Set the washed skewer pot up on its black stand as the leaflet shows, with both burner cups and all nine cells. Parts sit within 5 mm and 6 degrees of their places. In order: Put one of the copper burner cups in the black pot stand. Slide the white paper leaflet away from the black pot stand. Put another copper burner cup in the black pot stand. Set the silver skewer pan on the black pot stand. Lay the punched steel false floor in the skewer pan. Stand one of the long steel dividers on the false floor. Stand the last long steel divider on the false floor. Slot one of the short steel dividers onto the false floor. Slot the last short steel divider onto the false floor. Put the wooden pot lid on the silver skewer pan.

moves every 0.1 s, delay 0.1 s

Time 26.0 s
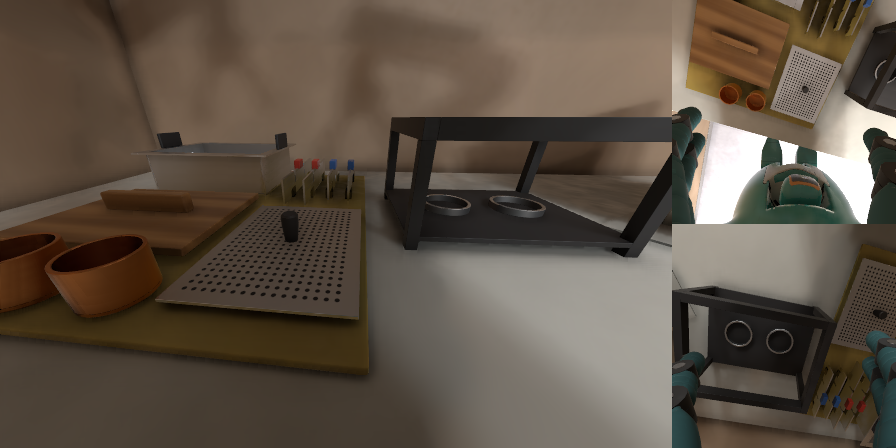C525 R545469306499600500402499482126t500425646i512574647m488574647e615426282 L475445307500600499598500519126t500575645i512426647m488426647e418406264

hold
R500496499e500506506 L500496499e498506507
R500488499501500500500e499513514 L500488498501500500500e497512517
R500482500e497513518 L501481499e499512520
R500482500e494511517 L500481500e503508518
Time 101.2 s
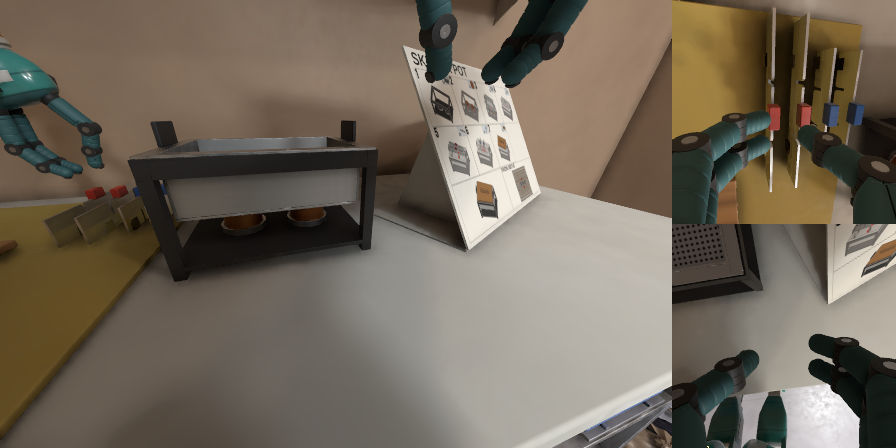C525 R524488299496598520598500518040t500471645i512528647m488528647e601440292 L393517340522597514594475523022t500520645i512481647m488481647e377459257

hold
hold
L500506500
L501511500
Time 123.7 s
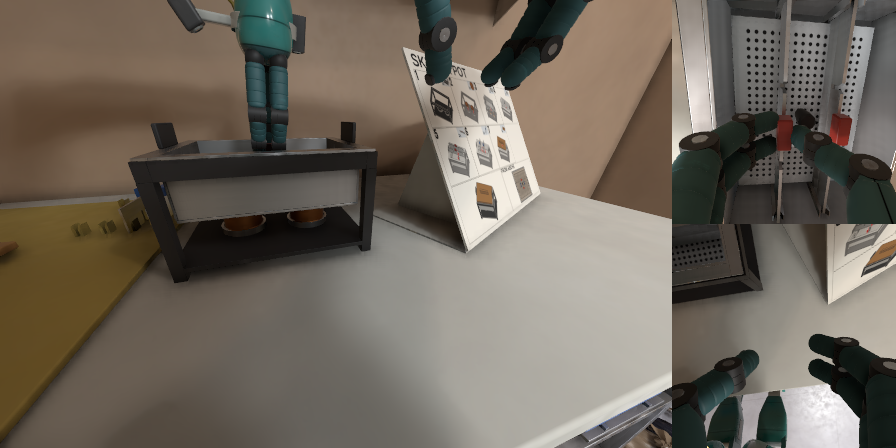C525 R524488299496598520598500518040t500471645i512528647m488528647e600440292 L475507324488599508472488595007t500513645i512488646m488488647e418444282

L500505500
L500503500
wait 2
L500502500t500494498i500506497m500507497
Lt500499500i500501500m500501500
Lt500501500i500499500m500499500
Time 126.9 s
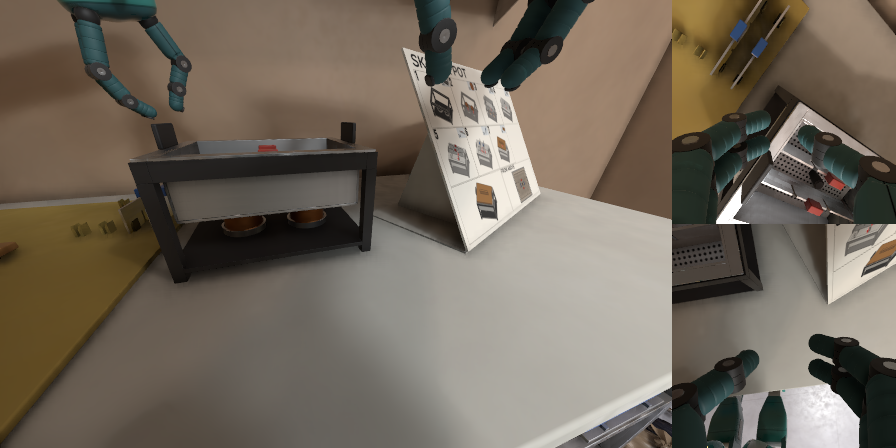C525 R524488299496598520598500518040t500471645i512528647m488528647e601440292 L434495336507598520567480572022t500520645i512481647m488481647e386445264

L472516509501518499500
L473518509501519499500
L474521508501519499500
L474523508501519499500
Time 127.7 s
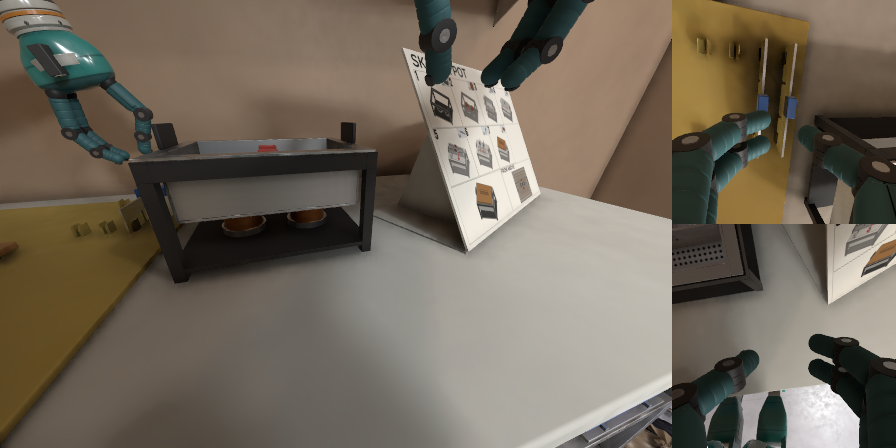C525 R524488299496598520598500518040t500471645i512528647m488528647e601440292 L412513343521597515593475528022t500520645i512481647m488481647e382457262

L498517501
L500508500501500500500
hold
L500500500
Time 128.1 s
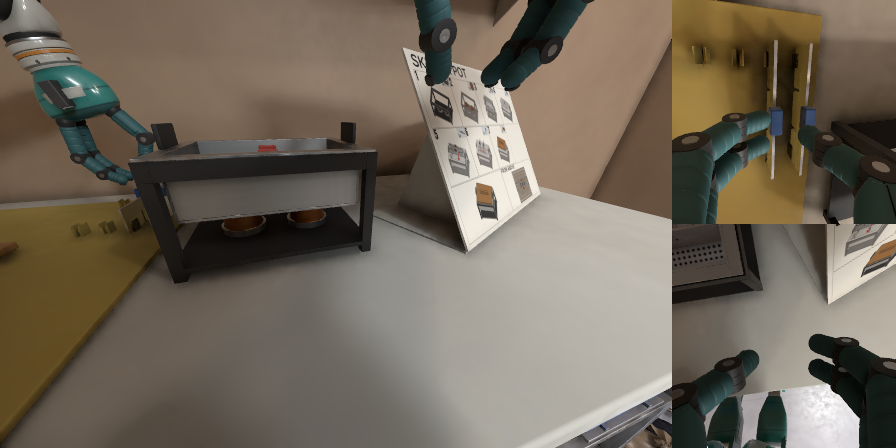C525 R524488299496598520598500518040t500471645i512528647m488528647e601440292 L410520344522597514594475523022t500520645i512481647m488481647e382461263

hold
L500503500
L500510500
L500516500
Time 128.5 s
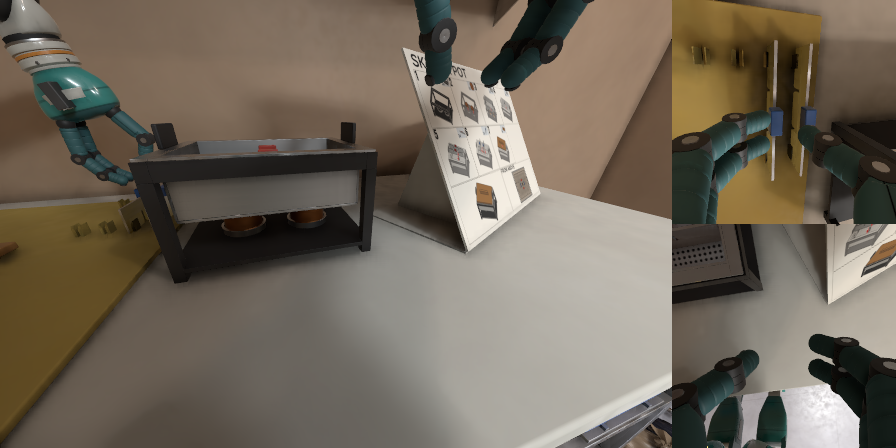C525 R524488299496598520598500518040t500471645i512528647m488528647e601440292 L410521344522597515594475523022t500520645i512481647m488481647e382461262

L500517500499499501500
L500514500
hold
hold
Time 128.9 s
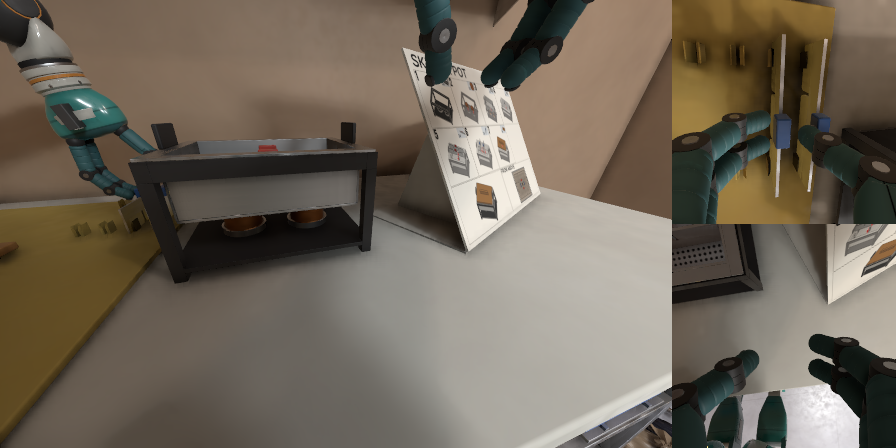C525 R524488299496598520598500518040t500471645i512528647m488528647e601440292 L410527344521597514594476524022t500520645i512481647m488481647e382464263

Lt500498500i500503500m500503500
L500500500t500495500i500506500m500505500
Lm500505500
Lt500495500i500506500m500505500
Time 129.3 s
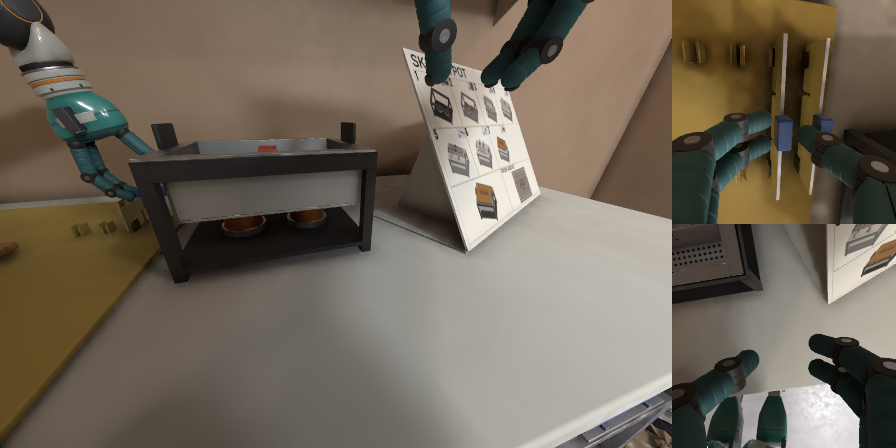C525 R524488299496598520598500518040t500471645i512528647m488528647e601440292 L410528344521597514594476524018t500519645i512483647m488483647e382465263

Lt500495500i500506500m500505500
Lt500498500i500506499m500505500
Lt500498499i500503499m500502499
Lt500493497i500506497m500505498
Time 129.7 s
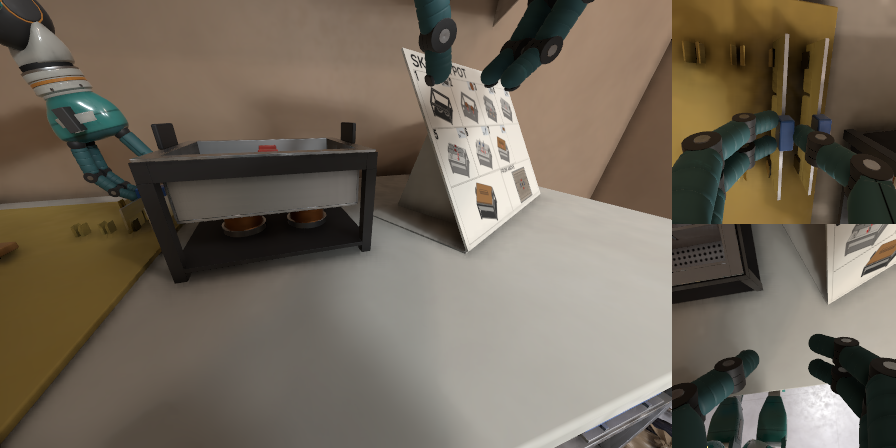C525 R524488299496598520598500518040t500471645i512528647m488528647e601440292 L410528344521597514594476524011t500515646i512488648m488487647e382465263

Lt500488494i500509496m500508496
Lt500486494i500510495m500509496
L500499500i500511496m500510496
L500491500
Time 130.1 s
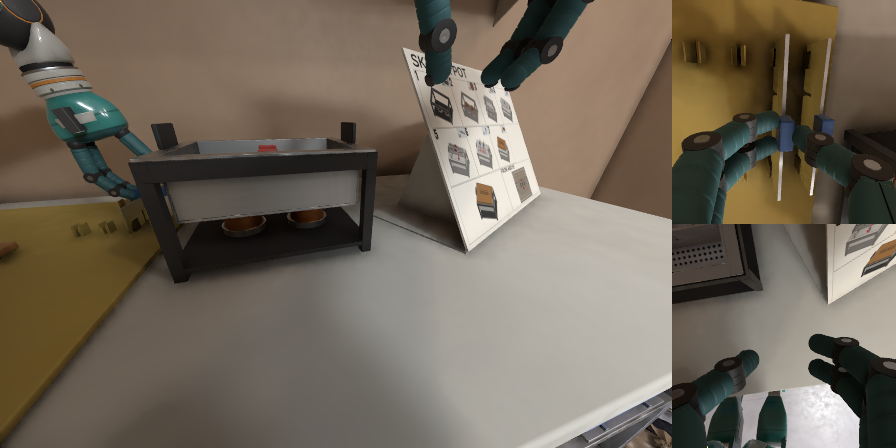C525 R524488299496598520598500518040t500471645i512528647m488528647e601440292 L410528344521597514594477524008t500514645i512489647m488488646e382465263

L501480500
L502465500
L503454499e501476500
L506449499500500501500
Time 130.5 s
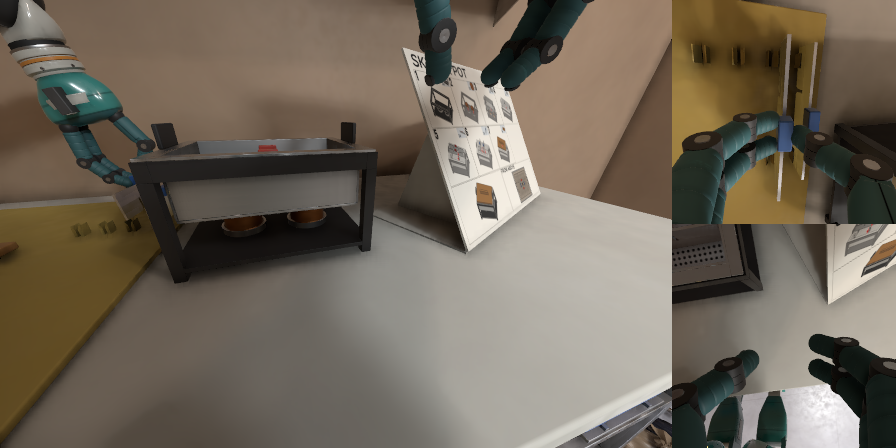C525 R524488299496598520598500518040t500471645i512528647m488528647e601440292 L410519344521597514594476524008t500513645i512488647m488488647e382461263

L511448498499499501500
L520451497499499501500
L529456495500499502500
L538464494
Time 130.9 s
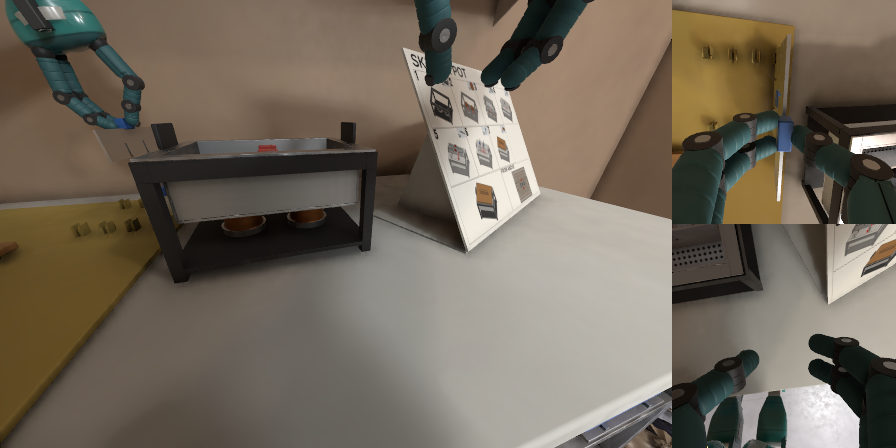C525 R524488299496598520598500518040t500471645i512528647m488528647e601440292 L415497343519597514594478525008t500513645i512488647m488488647e384450264

L544472493499500501500
L549481493499500501500
L552487492499499501500
L553492492499499501500
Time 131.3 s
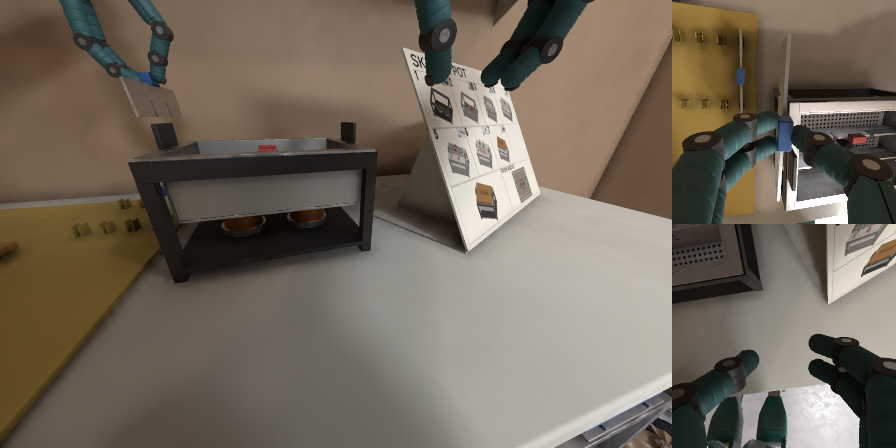C525 R524488299496598520598500518040t500471645i512528647m488528647e601440292 L434485340517598514595480526008t500513645i512488647m488488647e390443267

L553496492499499501500e523490513
L554499492
L554499492500500501500
L553501492500500501500
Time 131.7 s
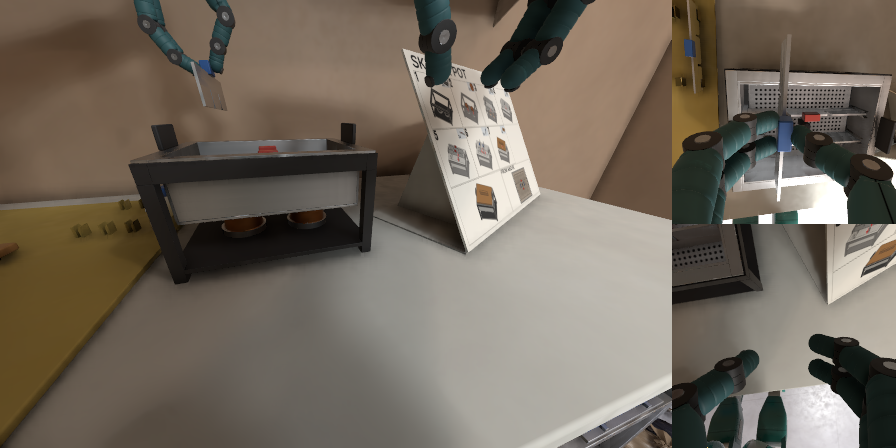C525 R524488299496598520598500518040t500471645i512528647m488528647e601440292 L457482337515598513594482527008t500513645i512488647m488488647e401440273

L551502492500499501500
L540508494t500489496i500512495
L527515496
L513519498
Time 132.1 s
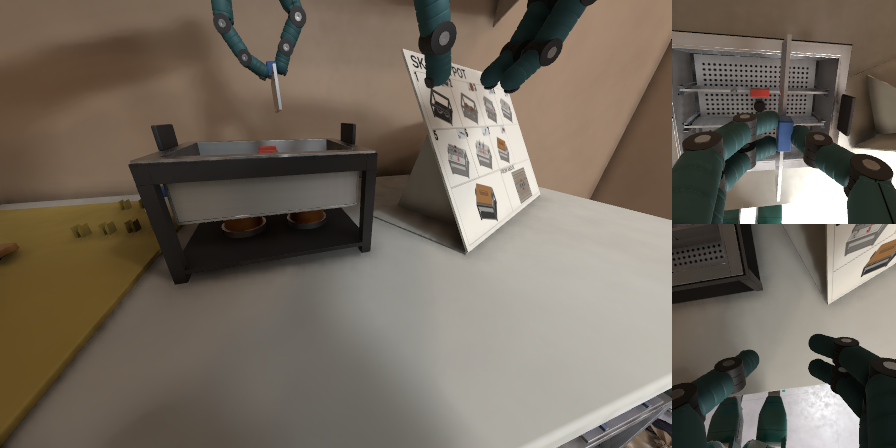C525 R524489299496598520598500518040t500471645i512528647m488528647e600440292 L478484333513598513595484528008t500513645i512488647m488488647e413439279

L506518499
L502511500
L500505500
hold
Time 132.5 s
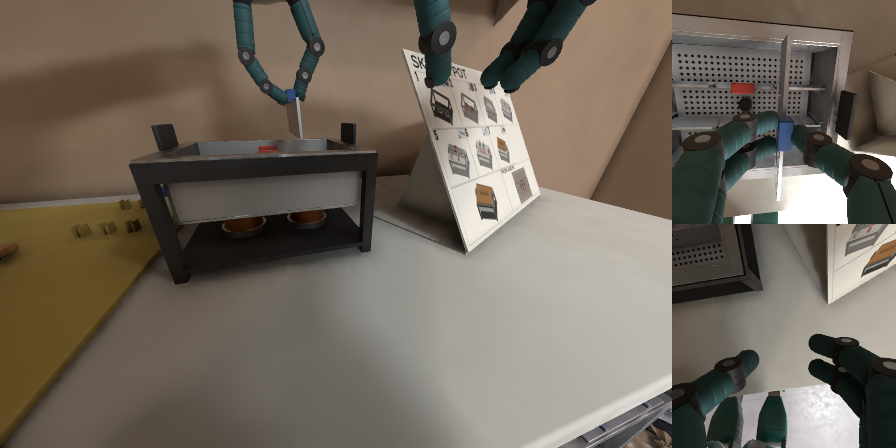C525 R524489299496598520598500518040t500471645i512528647m488528647e601440292 L482491333513598513595484528008t500513645i512488647m488488647e415442281

hold
hold
L500500500500499502500
L500501499502498505500
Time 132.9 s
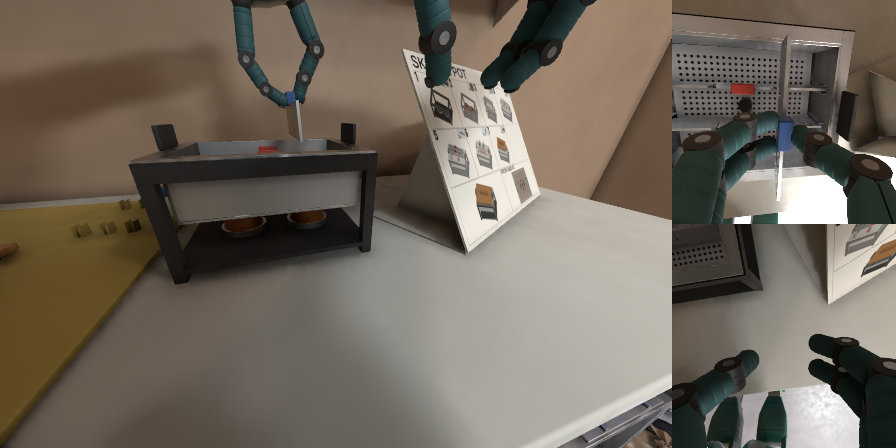C525 R524489299496598520598500518040t500471645i512528647m488528647e601440292 L482492333513598513595484528008t500513645i512488647m488488647e415443281

L501502498504498506500
L501503498502499504500
L500505499
L500506500
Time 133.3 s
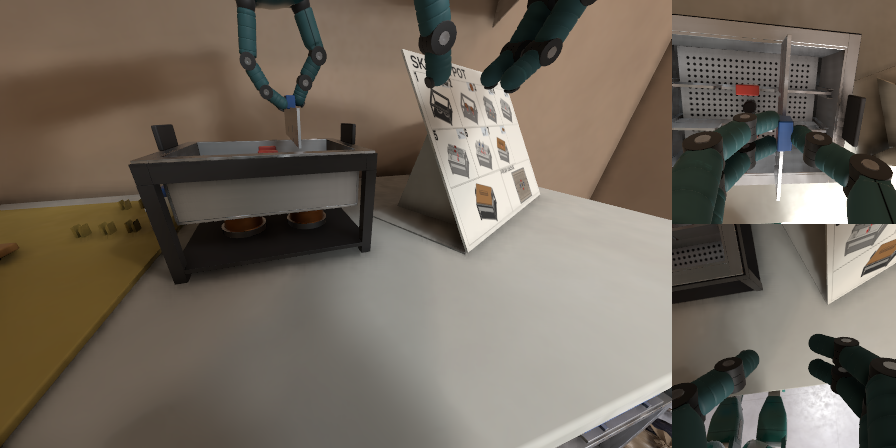C525 R524489299496598520598500518040t500471645i512528647m488528647e601440292 L482493332506598516595489530008t500513645i512488647m488488647e416441281

L500506499
L501505499
L500505499
L500505500499500500500
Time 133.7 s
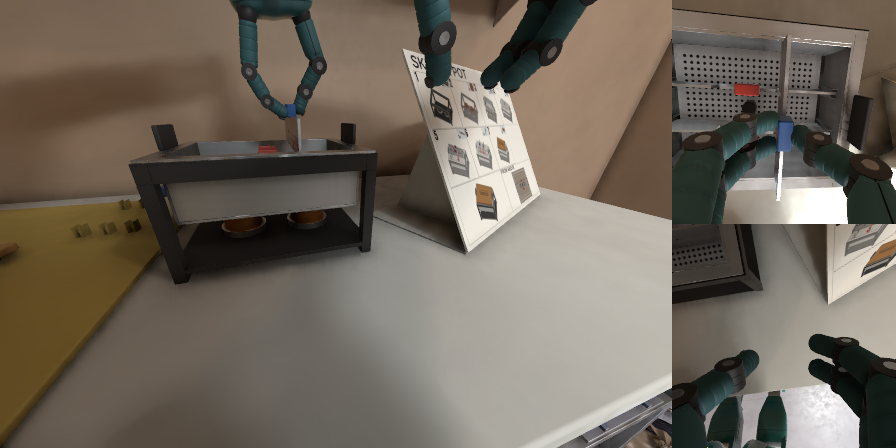C525 R524489299496598520598500518040t500471645i512528647m488528647e601440292 L482495332506598516595489530008t500513645i512488647m488488647e416442281

L499505502498500499500
L499505503497500499500
L499505502497500499500
L500505501498500499500
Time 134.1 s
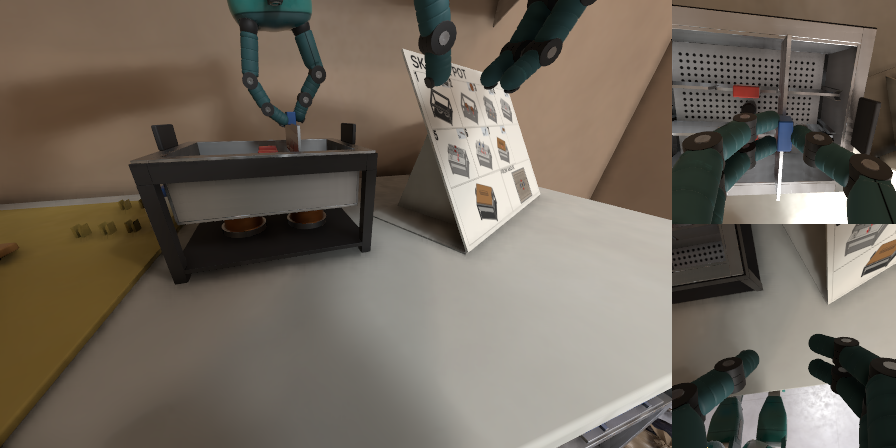C525 R524489299496598520598500518040t500471645i512528647m488528647e601440292 L482498333507599513595489530008t500513645i512488647m488488647e417444282

L500505501
L500505500
L500506500
L500506500
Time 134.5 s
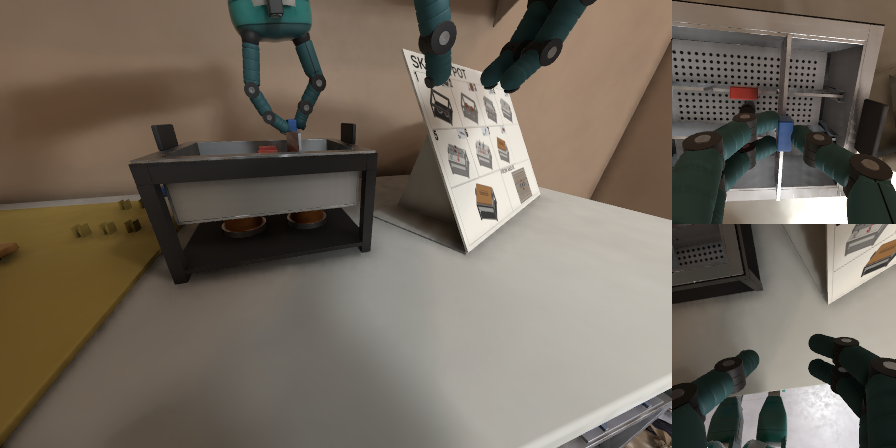C525 R524489299496598520598500518040t500471645i512528647m488528647e601440292 L482500333508599512595489530008t500513645i512488647m488488647e417446282

L500506500
L500505500
L500505500
L500505500
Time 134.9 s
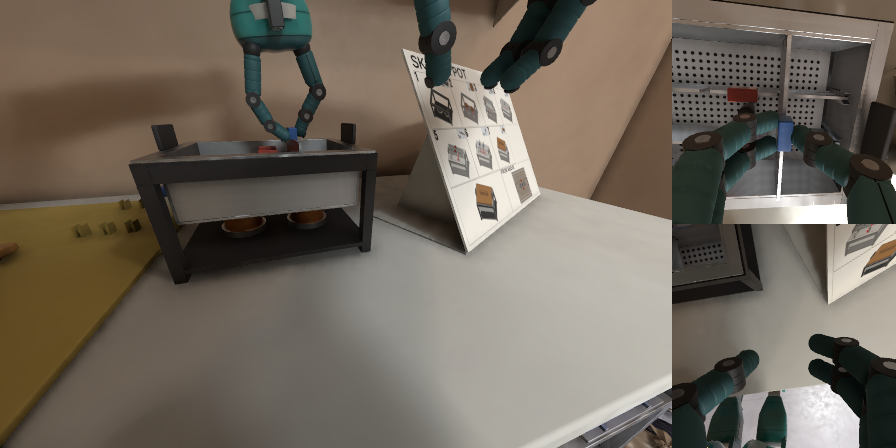C525 R524489299496598520598500518040t500471645i512528647m488528647e601440292 L482503333508599512595489530008t500513645i512488647m488488647e416447282

L500506500
L500506500
L500506500
L500505500
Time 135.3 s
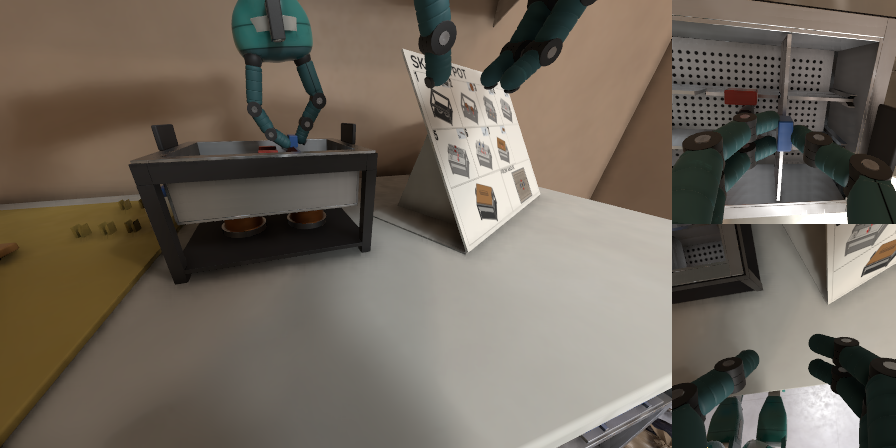C525 R524489299496598520598500518040t500471645i512528647m488528647e601440292 L482505333508599512595489530008t500513645i512488647m488488647e416448282

L500505500
L500506500
L500506500
L500505500t500490496i500513494
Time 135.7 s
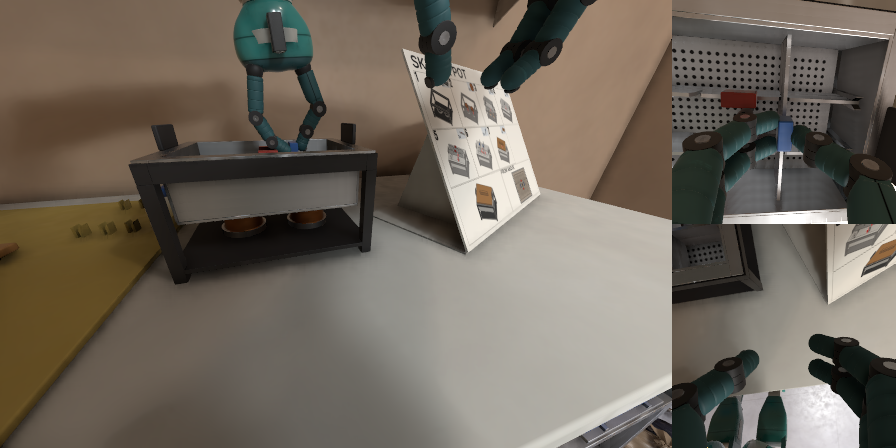C525 R524489299496598520598500518040t500471645i512528647m488528647e601440292 L482508333508599512595489530008t500513645i512488647m488488647e416449283

L500505500
L500505500
L500503500
L500500500
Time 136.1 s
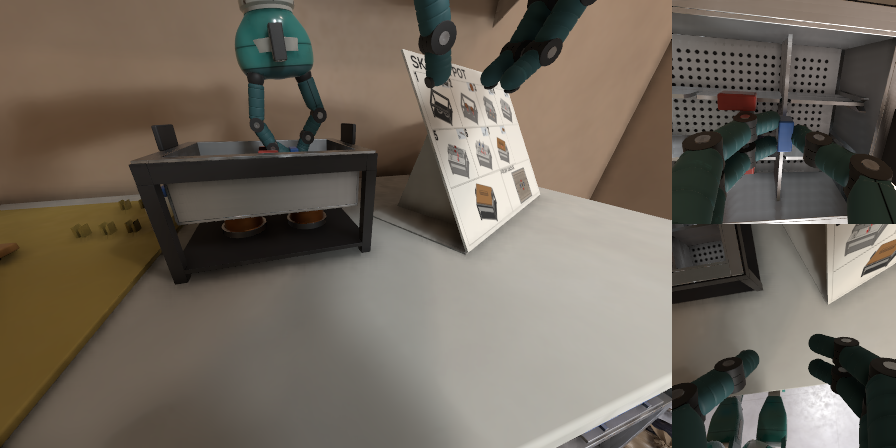C525 R524489299496598520598500518040t500471645i512528647m488528647e601440292 L482509333508599512595489530007t500513645i512489647m488488646e416451283

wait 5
Lt500491496i500511495m500509496
Lt500496498i500505498m500504498
Lt500501500i500499500m500499500
Lt500501500i500498500m500498500
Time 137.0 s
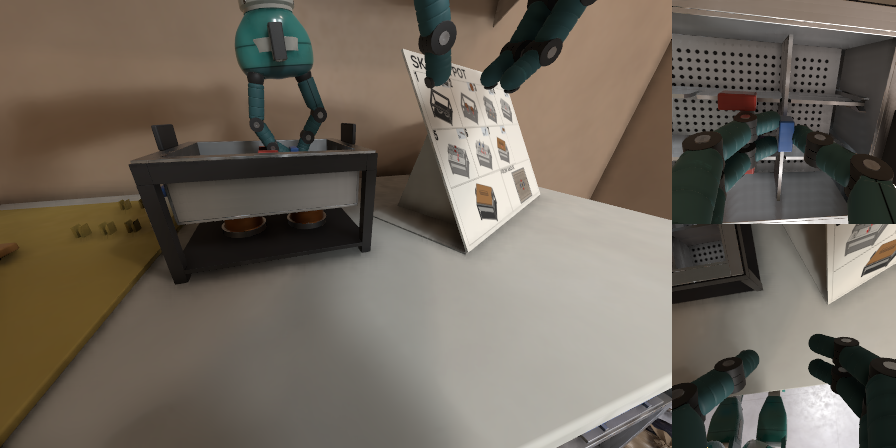C525 R524489299496598520598500518040t500471645i512528647m488528647e601440292 L482509333508599512595489530009t500514645i512489647m488488646e416450283

Lt500503500i500497500m500497500
Lt500504500i500496500m500496500
Lm500496500
Lt500501500m500496500
Lm500497500
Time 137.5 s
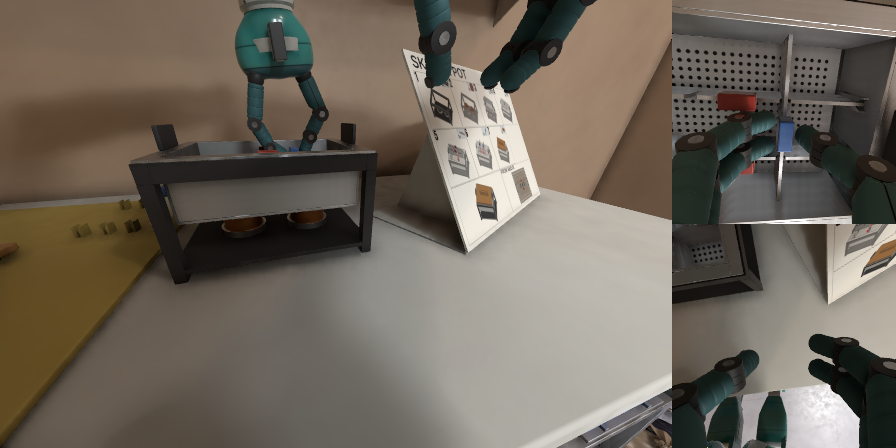C525 R524489299496598520598500518040t500471645i512528647m488528647e601440292 L482509333508599512595489530017t500518645i512484647m488484646e416450283

L500492500m500497500
L499481500t500501500i500498500m500497500
L494468501i500497499
L487460502500501498500t500502500m500499500
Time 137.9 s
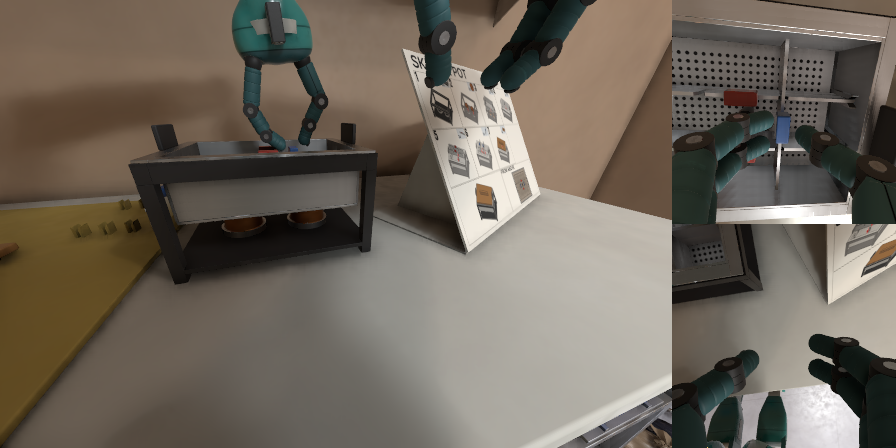C525 R524489299496598520598500518040t500471645i512528647m488528647e601440292 L481504333508599512595489530019t500518645i512483647m488481646e416449282

L472465505501502497500i500498500m500501500
L457480508501502497500
L448493511500501498500
L446499512500501498500
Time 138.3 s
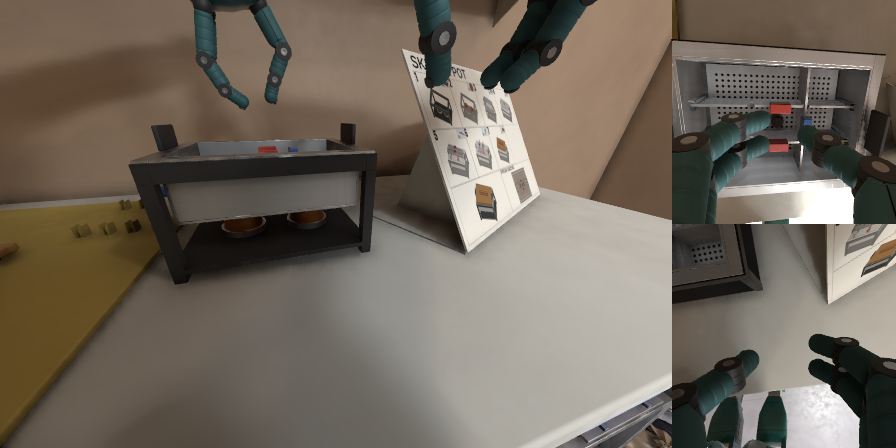C525 R524489299496598520598500518040t500471645i512528647m488528647e601440292 L467492336512598513595485528022t500520645i512481647m488481646e408444278

L447504511501501498500
L448509510501501498500
L449515511501501497500
L450521511501501497500
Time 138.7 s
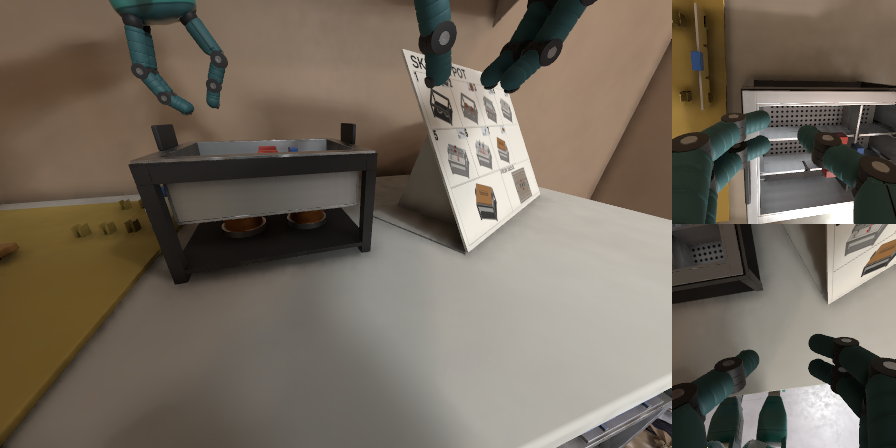C525 R524489299496598520598500518040t500471645i512528647m488528647e601440292 L444494341516598513595481526022t500520645i512481647m488481646e395447272

L454528510501501498500
L457532509501502498500
L463535508
L471537506500501499500
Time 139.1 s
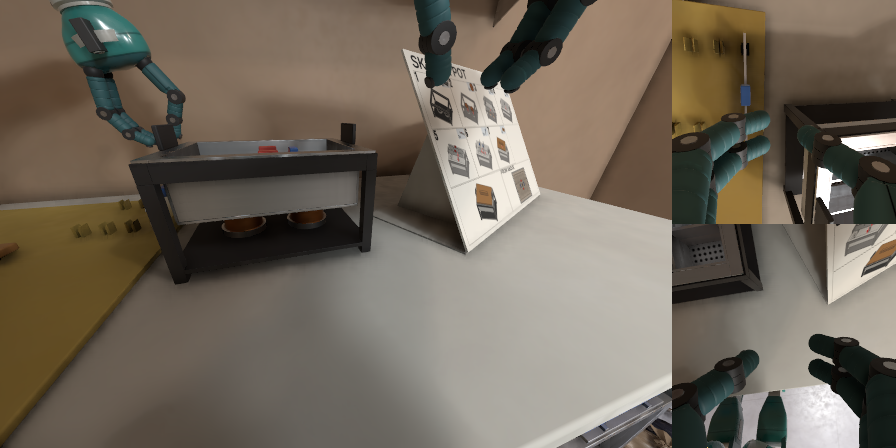C525 R524489299496598520598500518040t500471645i512528647m488528647e601440292 L424507345520597514594477524022t500520645i512481647m488481646e388454267

L482533504500500499500e496513497
L493525502
L499514500
hold
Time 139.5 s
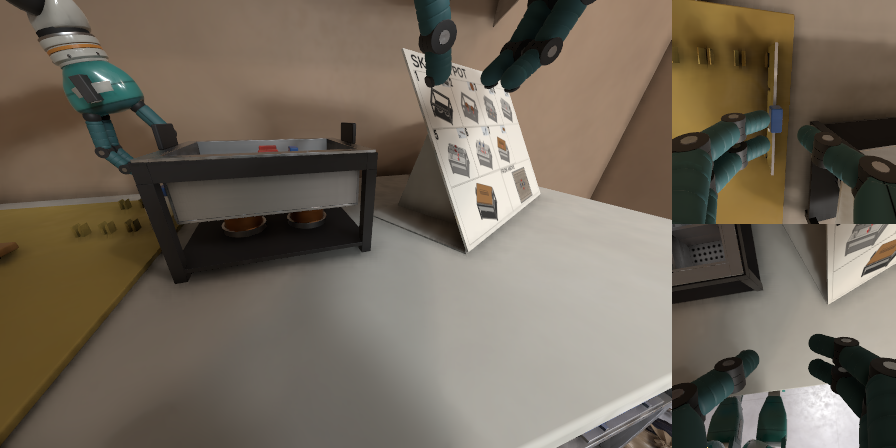C525 R524488299496598520598500518040t500471645i512528647m488528647e601440292 L418519346521597514594476524022t500520645i512481647m488481646e386460266

hold
hold
L500505501
L500511501
L500514500
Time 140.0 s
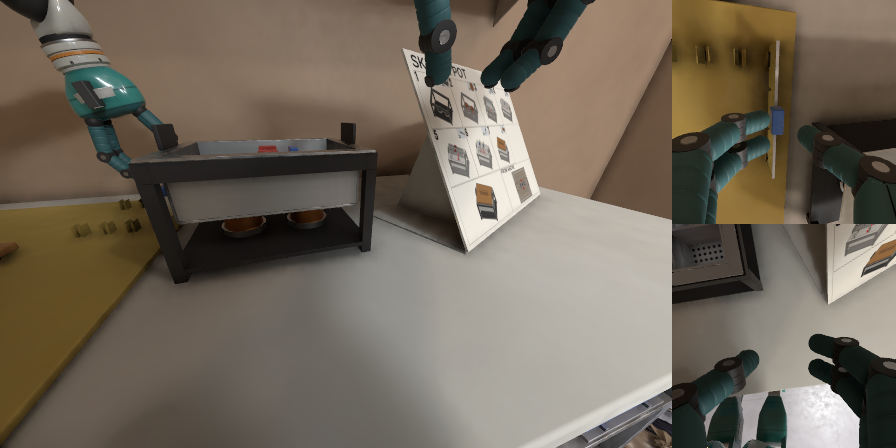C525 R524488299496598520598500518040t500471645i512528647m488528647e601440292 L418520346521597514594476524022t500520645i512481647m488481646e386461266

L501513500501500500500
L501512500
L500510500
L499506500
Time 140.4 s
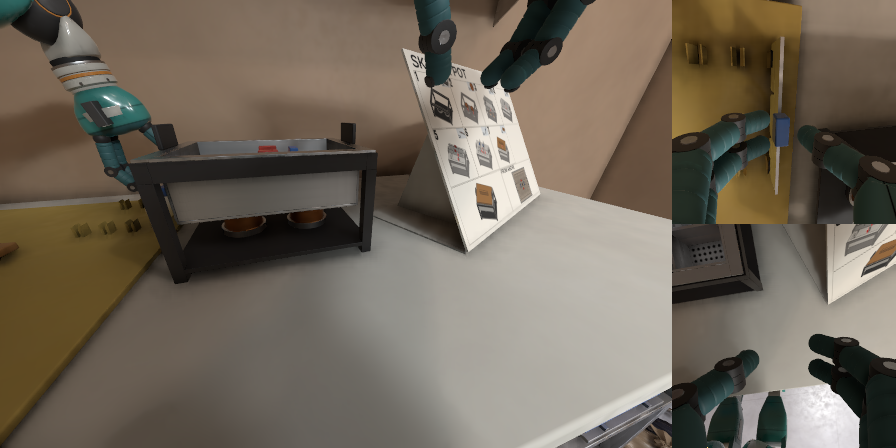C525 R524488299496598520598500518040t500471645i512528647m488528647e601440292 L418526346521597515594476524022t500520645i512481647m488481646e386464266

hold
L500500500
Lt500497500i500505500m500504500
Lt500496500
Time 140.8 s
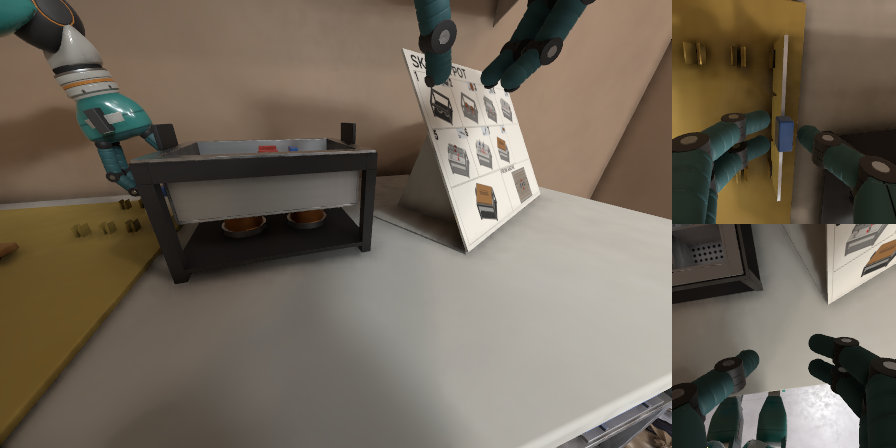C525 R524488299496598520598500518040t500471645i512528647m488528647e601440292 L418528346521597515594476524022t500520645i512481647m488481646e386465266

Li500506499m500504500
Lt500496500i500506499m500504500
Lt500496500i500505500m500504500
Lt500496500i500504500m500504500
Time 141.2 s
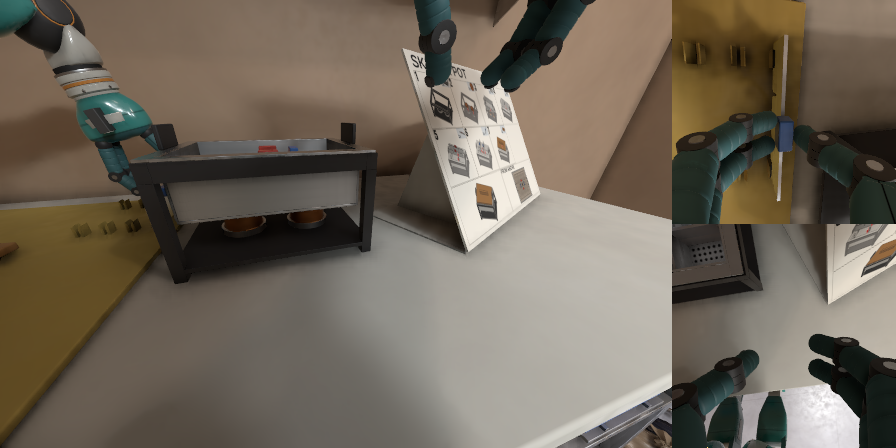C525 R524488299496598520598500518040t500471645i512528647m488528647e601440292 L418528346521597515594476524012t500515645i512487646m488486646e386465266

Lt500501500i500499500m500505500
Lt500496498i500503498m500503498
Lt500491496i500507497m500506497
Lt500486494i500510496m500508496
L500498500
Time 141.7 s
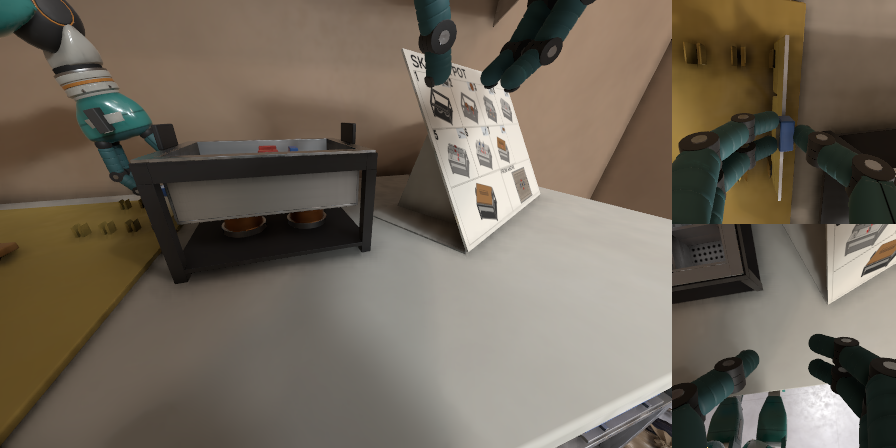C525 R524488299496598520598500518040t500471645i512528647m488528647e601440292 L418528346521597515594476524010t500515645i512488646m488488646e386465266

L500490500m500509497
L501480500
L501467500
L502457499
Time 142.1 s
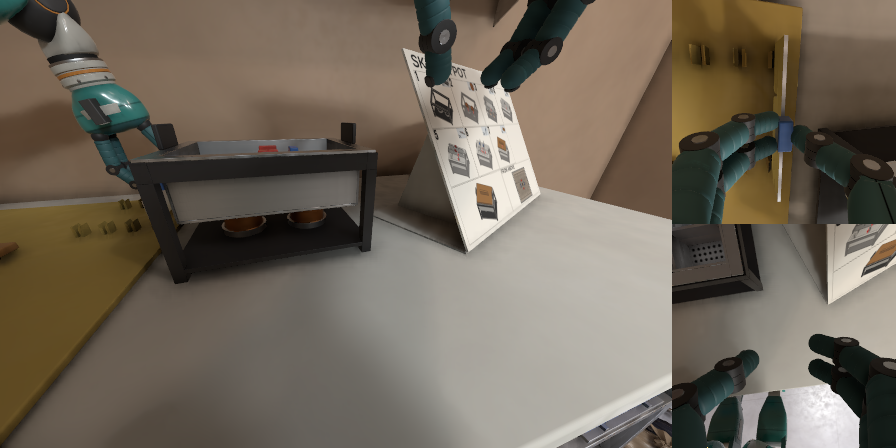C525 R524488299496598520598500518040t500471645i512528647m488528647e601440292 L418524346521597515594476524008t500513645i512488646m488488646e385463266

L504452498499499501500
L507451497499499502500
L512452495
L517455493499499501500
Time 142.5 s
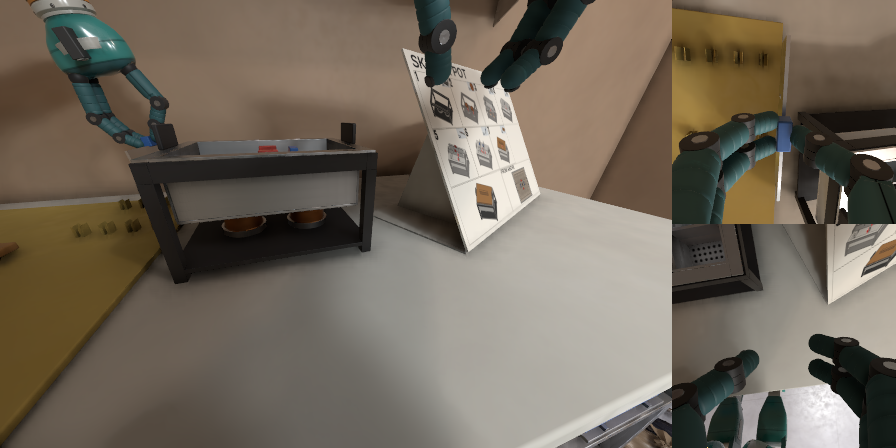C525 R524488299496598520598500518040t500471645i512528647m488528647e601440292 L420504346519597515594478525008t500512644i512488646m488488647e386454266

L526461489499499501500
L535469486500499502500t500490496i500510496m500510496e508480502
L541478484e509482503
L544486483499499501500
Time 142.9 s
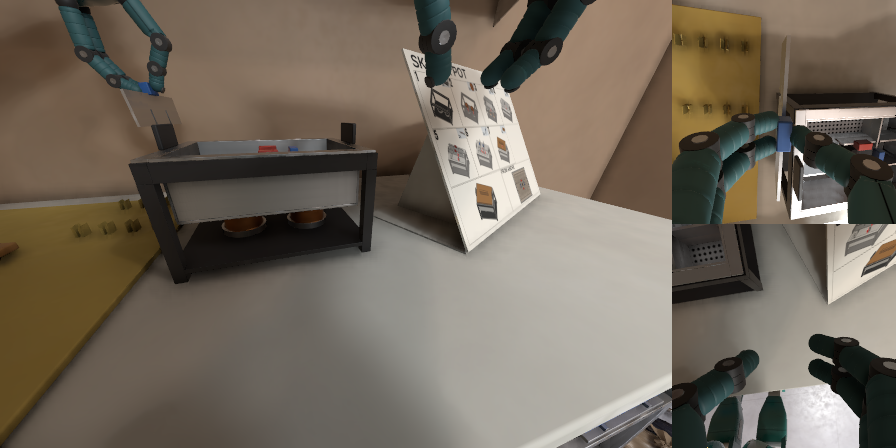C525 R524488299496598520598500518040t500471645i512528647m488528647e601440292 L431487341517597514594480526008t500512644i512488646m488488647e389445267

L545494482499499501500
L546497482499500502500
L545500482
L542504483499499501500
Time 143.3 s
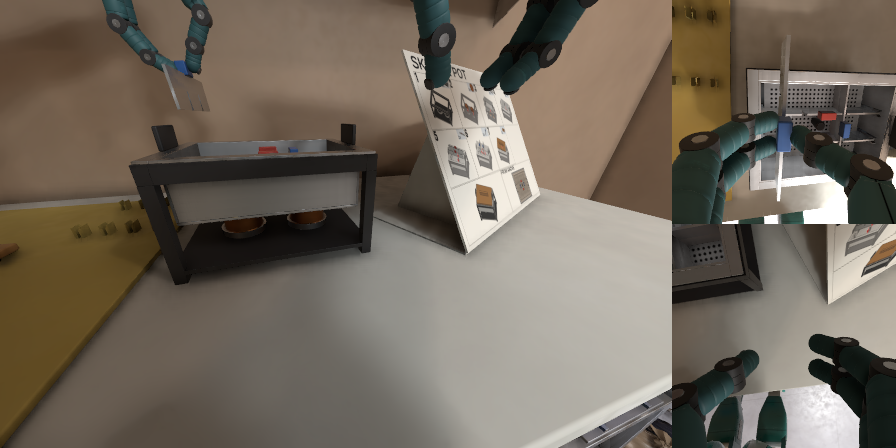C525 R524489299496598520598500518040t500471645i512528647m488528647e601440292 L450483333514598514595482527008t500512644i512488646m488488646e395441269

L531510488
L518517493
L508519496
L502515499
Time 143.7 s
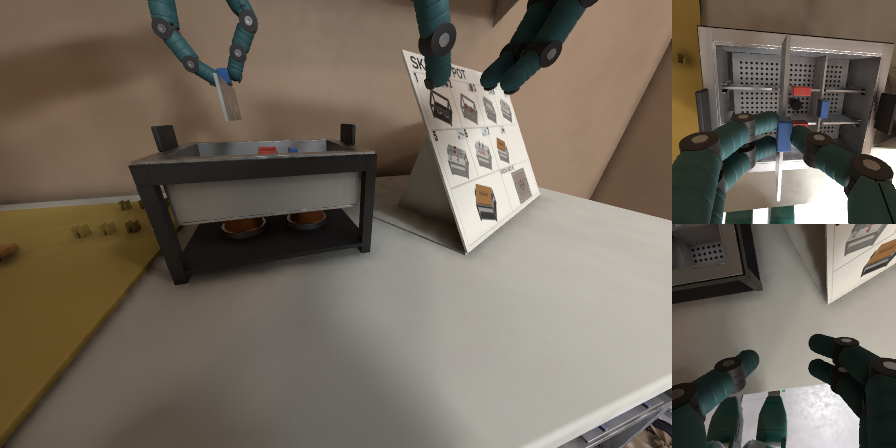C525 R524489299496598520598500518040t500471645i512528647m488528647e600440292 L464487328513598513595484528008t500512644i512488646m488488646e399441273

L501508500
L500503500
L500501500
hold
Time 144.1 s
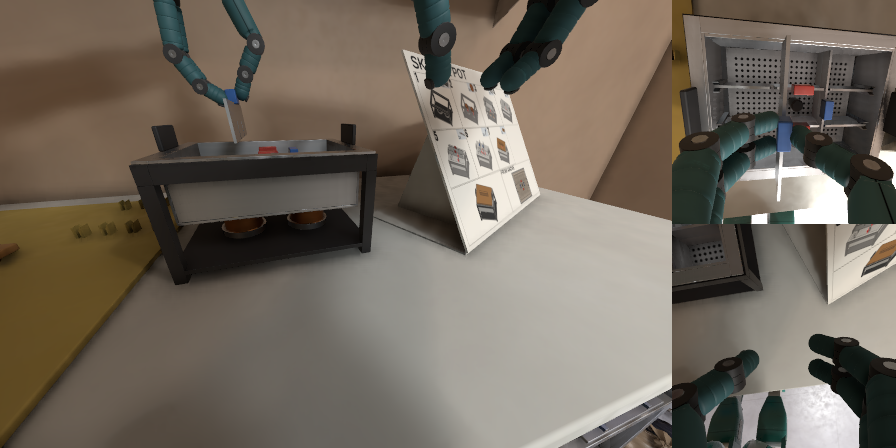C525 R524489299496598520598500518040t500471645i512528647m488528647e601440292 L465492327513598513595483528008t500512644i512488646m488488646e399444273

hold
hold
L500500500501500503500
L501502500501499507500t500491497m500510495
L501503499501499508500
